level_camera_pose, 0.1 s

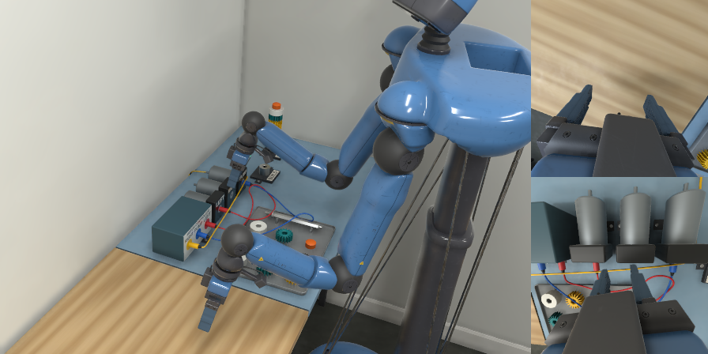R -36 1039 1680, -24 97 -1, 21 6 98, 38. L -64 1046 1067, -25 97 -7, 19 12 98, 94. Base. Camera 2012, 4 52 85, 100 -7 0
R491760670476597499521506598038 L484761517475597493519512598094 B500500500

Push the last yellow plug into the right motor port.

R489759683471596499518507598038
